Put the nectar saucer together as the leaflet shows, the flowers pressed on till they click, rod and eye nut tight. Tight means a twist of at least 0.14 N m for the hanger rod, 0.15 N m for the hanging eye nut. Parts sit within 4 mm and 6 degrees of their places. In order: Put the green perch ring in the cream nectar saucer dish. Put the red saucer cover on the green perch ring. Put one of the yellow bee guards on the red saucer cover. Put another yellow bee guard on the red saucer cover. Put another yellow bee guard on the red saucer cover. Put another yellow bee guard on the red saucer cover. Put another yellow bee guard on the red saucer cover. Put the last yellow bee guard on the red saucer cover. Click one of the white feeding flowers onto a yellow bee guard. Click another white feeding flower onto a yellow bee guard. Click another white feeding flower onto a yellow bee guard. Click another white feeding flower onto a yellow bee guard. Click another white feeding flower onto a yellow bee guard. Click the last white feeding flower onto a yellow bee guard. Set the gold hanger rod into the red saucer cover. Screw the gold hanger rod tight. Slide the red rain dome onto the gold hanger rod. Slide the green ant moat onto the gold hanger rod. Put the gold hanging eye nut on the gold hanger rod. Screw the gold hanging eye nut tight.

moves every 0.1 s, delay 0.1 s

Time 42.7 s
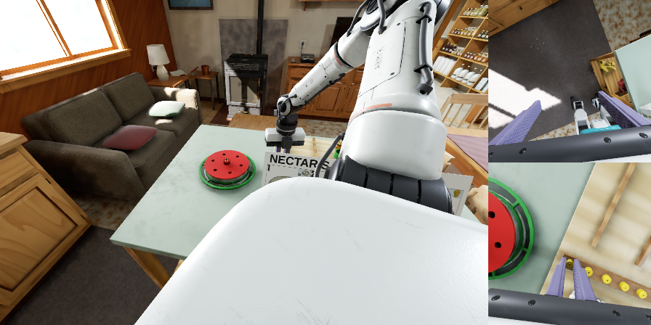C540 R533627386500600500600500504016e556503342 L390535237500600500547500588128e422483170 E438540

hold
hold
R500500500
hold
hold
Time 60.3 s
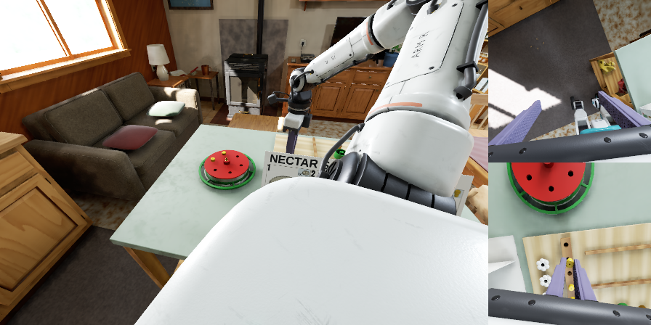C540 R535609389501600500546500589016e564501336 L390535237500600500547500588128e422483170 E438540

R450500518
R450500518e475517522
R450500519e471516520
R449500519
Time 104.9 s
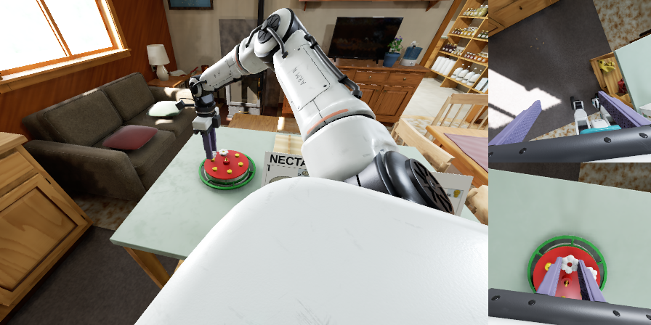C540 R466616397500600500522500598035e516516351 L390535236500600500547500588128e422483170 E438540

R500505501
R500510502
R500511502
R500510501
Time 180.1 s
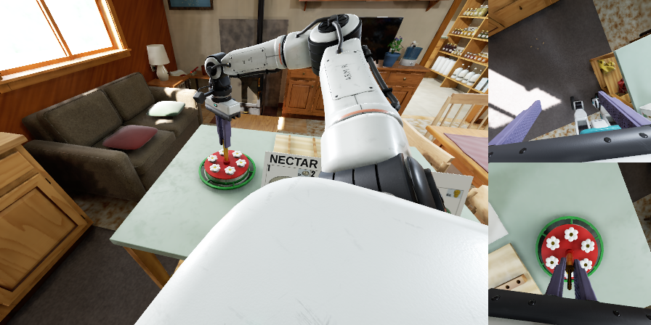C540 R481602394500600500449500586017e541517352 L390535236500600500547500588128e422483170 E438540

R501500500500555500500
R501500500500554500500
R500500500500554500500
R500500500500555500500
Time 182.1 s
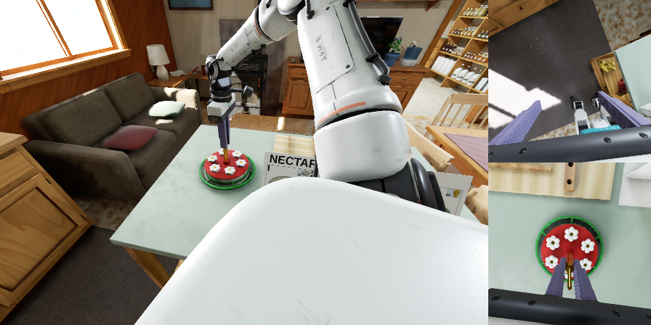C540 R481602394499600500452500412017e522497343 L390535237500600500547500588128e422483170 E438540

R499501500500519500500
R499501500500504500500
hold
hold
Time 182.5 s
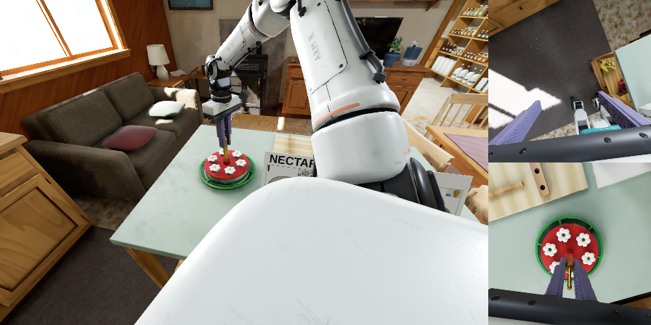C540 R481602394500600500437500422017e520497342 L390535237500600500547500588128e422483170 E438540

R500501500500500500511
hold
hold
hold
R500499500500487500500
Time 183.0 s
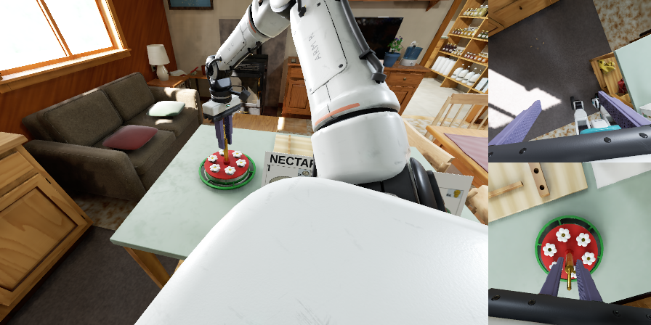C540 R481602394500600500437500422028e520497342 L390535236500600500547500588128e422483170 E438540

R500499500500467500500
R500500501500454500500
R500500501500449500500
R500500500500449500500
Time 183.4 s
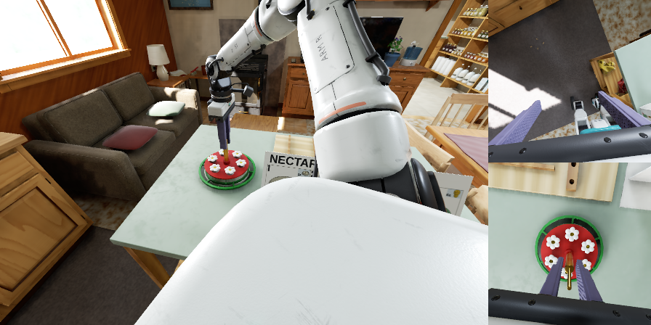C540 R481602394500600500494500400028e526500345 L390535236500600500547500588128e422483170 E438540

R500500500500449500500
R500500500500449500500e515512507
R500500500500449500500
R500500500500449500500
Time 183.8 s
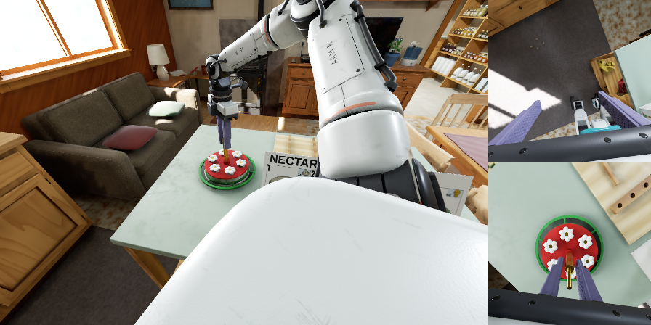C540 R481602394500600499566500425028e532505348 L390535236500600500547500588128e422483170 E438540

R500500500500449500500
R500500500500449500500
R500500500500449500500
R500500500500450501500
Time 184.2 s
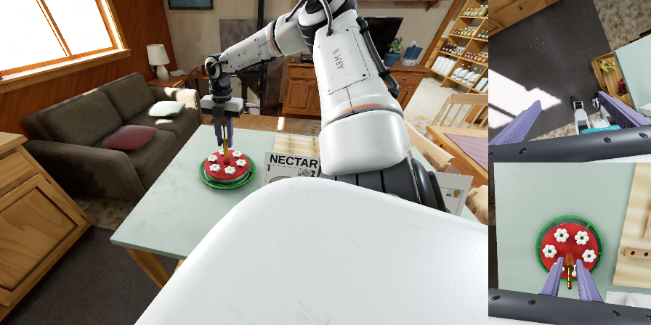C540 R481602394500600500600500493028e535509350 L390535236500600500547500588128e422483170 E438540

R500501500500450501500
R500500500500449500500
R500500500500449500500
R500500500500449500500
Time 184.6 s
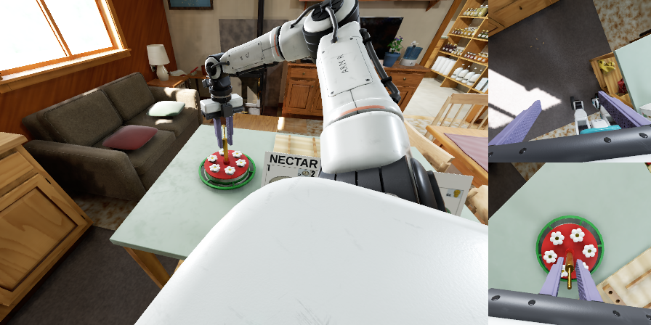C540 R481602394500600500576500565028e538512351 L390535237500600500547500588128e422483170 E438540

R500501500500449500500
R500500500500449500500
R500500500500449500500
R500500500500449500500
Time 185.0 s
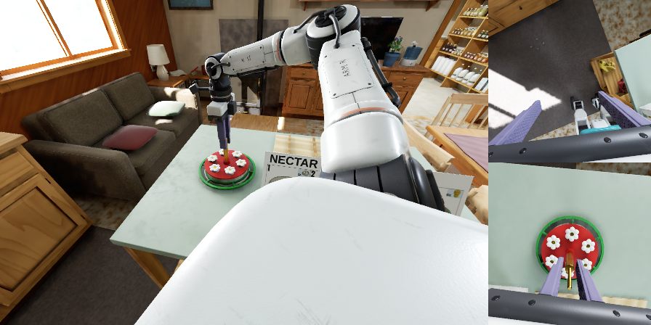C540 R481602394500600500508500600028e540515352 L390535237500600500547500588128e422483170 E438540

R500500499500449500500
R500501500500449500500e504509503
R499500500500449500500
R500500500500449500500
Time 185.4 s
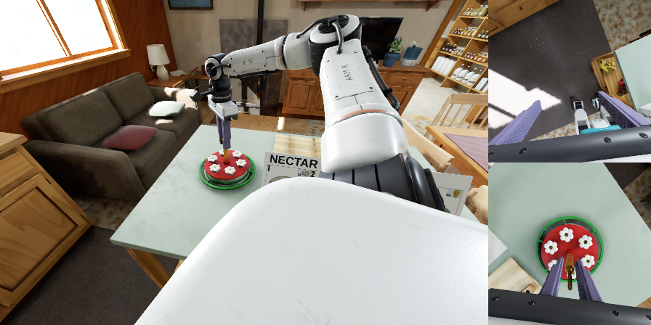C540 R481602394500600501436500577028e542518353 L390535237500600500547500588128e422483170 E438540

R500500500500449500500
R500500500500449500500
R500500500500449500500
R500500500500449499500
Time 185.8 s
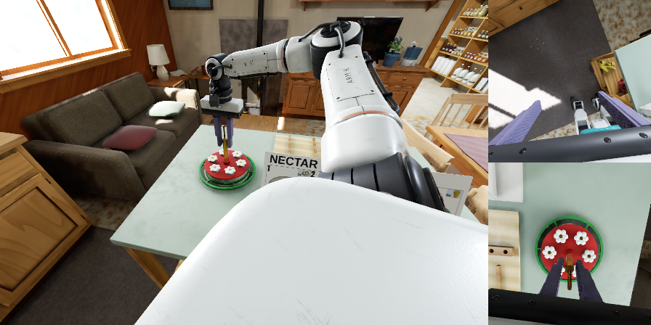C540 R481602394500600501400499509028e543520353 L390535237500600500547500588128e422483170 E438540

R500500500500449499500e501506501
R500500500500461500500
R500500500500481500500
hold
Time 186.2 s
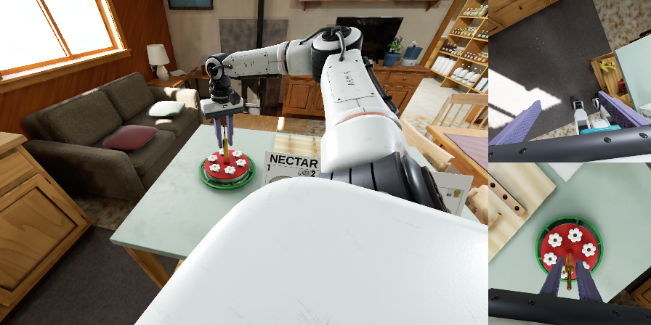C540 R481602394500600501410500455028e543522353 L390535236500600500547500588128e422483170 E438540

R500500500
R500500500500501500472
hold
hold
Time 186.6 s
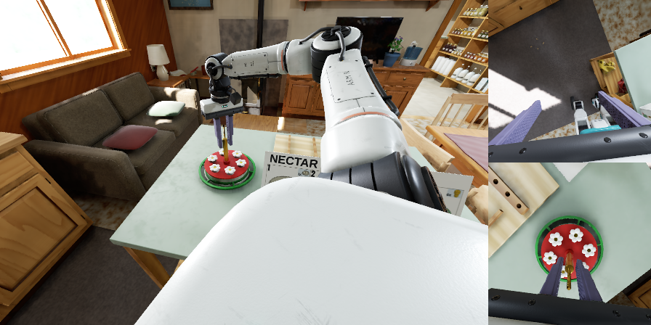C540 R481602394500600501410500456018e543521353 L390535237500600500547500588128e422483170 E438540

R500500500
hold
hold
R500500500500512500500
R500500500500534500500
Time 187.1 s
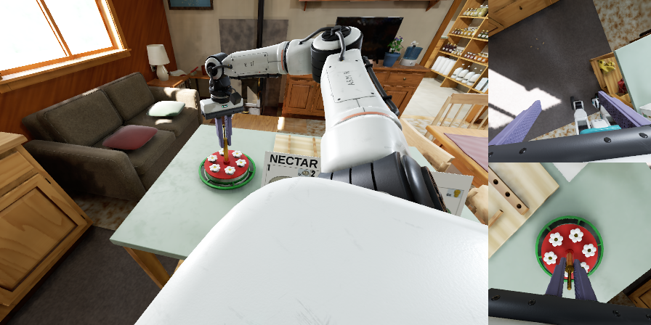C540 R481602394500600501407500462017e543521353 L390535237500600500547500588128e422483170 E438540

R500500500500550500500
R500500500500554500500
R500500500500554500500
R500500500500555500500e498498500
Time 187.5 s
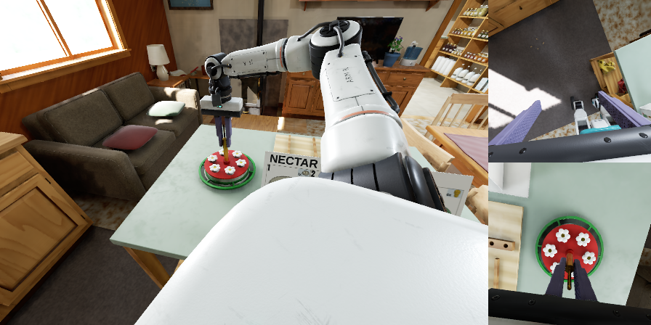C540 R481602394500600500408500539017e542519353 L390535237500600500547500588128e422483170 E438540

R500500500500555500500
R500501500500554500500
R500501500500554500500
R500501500500555500500
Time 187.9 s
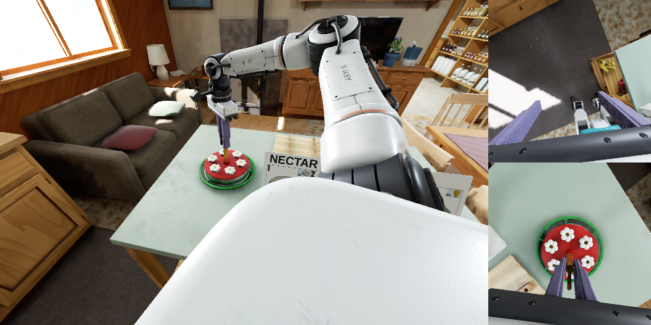C540 R481602394501600500467500594017e540517352 L390535237500600500547500588128e422483170 E438540

R501501500500555500500
R501501500500555500500e499496499
R500501500500555500500
R500501500500554500500
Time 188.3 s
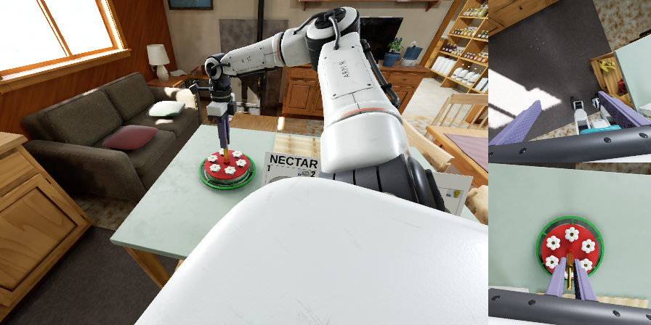C540 R481603394500600500548500588017e539515352 L390535237500600500547500588128e422483170 E438540

R500501499500554500500
R500501499500555500500
R500501499500555500500
R500501499500554500500
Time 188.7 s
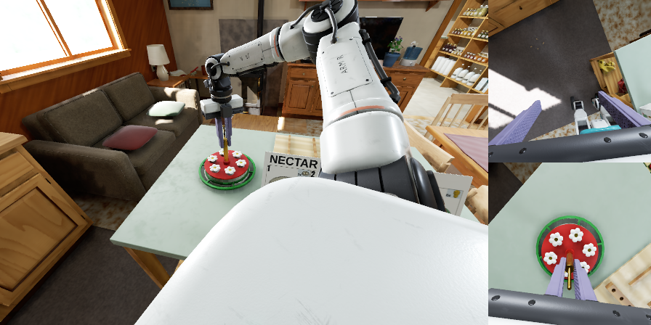C540 R481603394500600499597500524017e537511350 L390535237500600500547500588128e422483170 E438540

R500501499500554500500
R500501499500555500500e493491496
R500501499500555500500
R500501499500554500500
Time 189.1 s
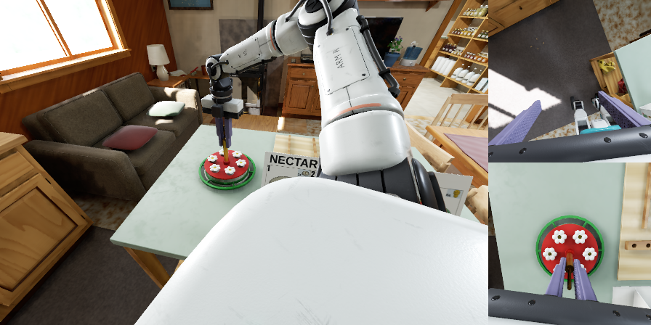C540 R481602394499600500583500444017e533506348 L390535236500600500547500588128e422483170 E438540

R500501499500554500500
R500501499500555500500
R499501499500555500500e488491495
R499501500500554500500
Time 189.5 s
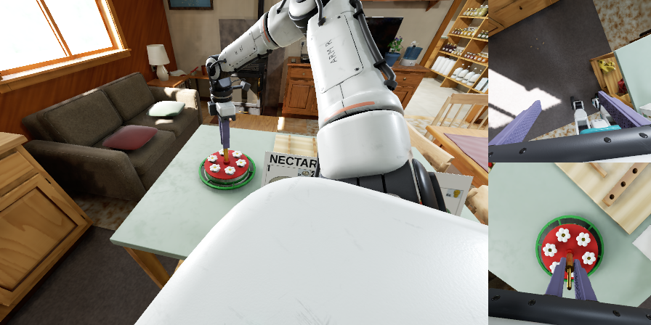C540 R481602394499600500514500401017e529501346 L390535237500600500547500588128e422483170 E438540

R499501500500554500500
R500501500500554500500
R500501500500542500500
R499501500500520500500
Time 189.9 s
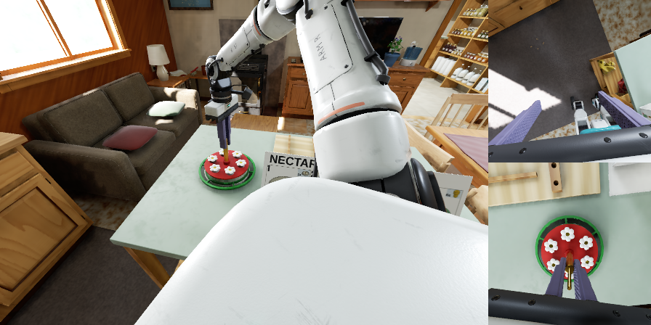C540 R481603394500600501442500418017e522498343 L390535237500600500547500588128e422483170 E438540

hold
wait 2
R500501500500500500511
hold
hold
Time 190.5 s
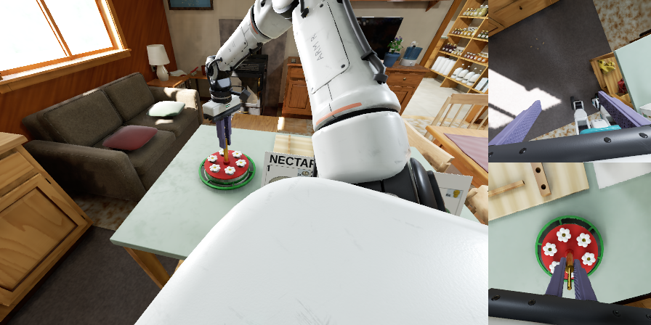C540 R481603394500600501438500421019e521497343 L390535237500600500547500588128e422483170 E438540

R499500501500499500500
R500499500500487500500
R500500500500465500500
R500500500500450500500
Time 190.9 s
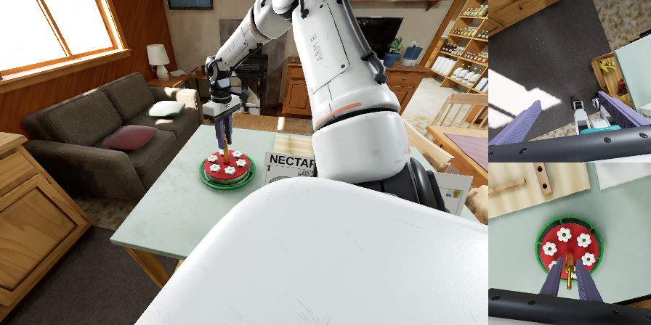C540 R481603394500600500451500413028e524499344 L390535237500600500547500588128e422483170 E438540

R500500501500447500500
R500500500500446500500
R500500500500446500500
R500500500500446500500
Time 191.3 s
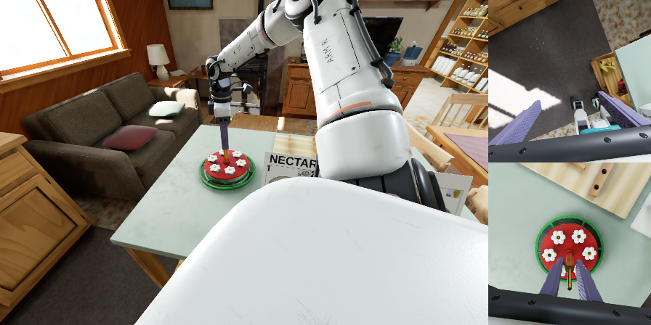C540 R481603394500600500530500405028e530503347 L390535237500600500547500588128e422483170 E438540

R500500500500446500500
R500500500500446500500e513513506
R500500500500446500500
R500500500500446500500
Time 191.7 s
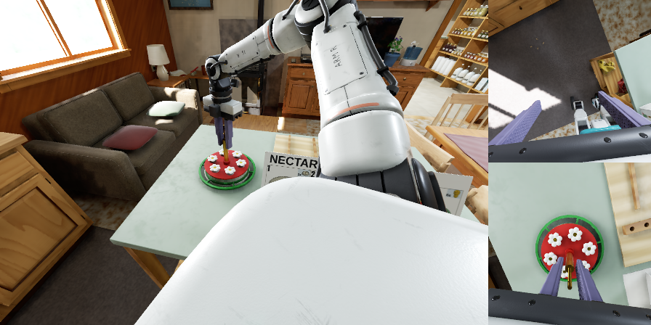C540 R481603394500600499590500457028e535508349 L390535236500600500547500588128e422483170 E438540

R500500500500446500500
R500501500500447500500
R500501500500447500500
R500500500500446500500
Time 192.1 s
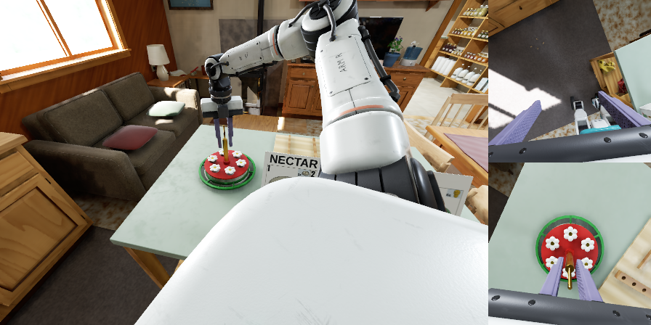C540 R481603394501600500593500537028e537512351 L390535236500600500547500588128e422483170 E438540

R500500500500446501500
R500500500499446501500
R500500500500446500500
R500500500500446500500
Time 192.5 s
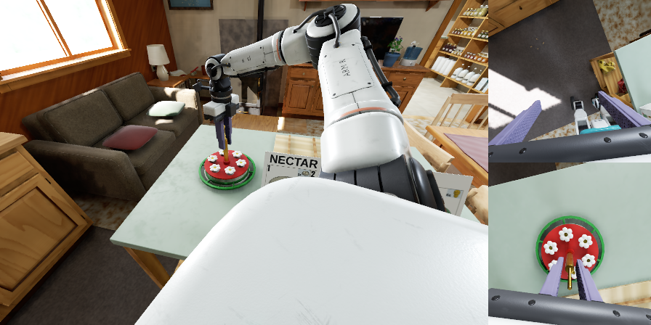C540 R481603394500600500536500593028e540515352 L390535237500600500547500588128e422483170 E438540

R500500500500446500500
R500500500500446500500e504508502
R500500500500446500500
R500501500500446500500
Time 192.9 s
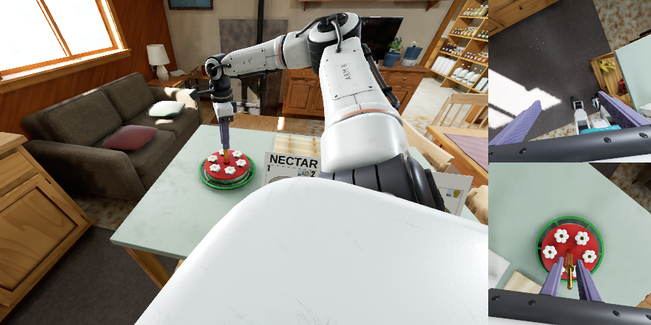C540 R481602394500600500456500590028e541518353 L390535236500600500547500588128e422483170 E438540

R500500500500446500500
R500500500500446500500
R500500500500446500500
R500500500500446500500
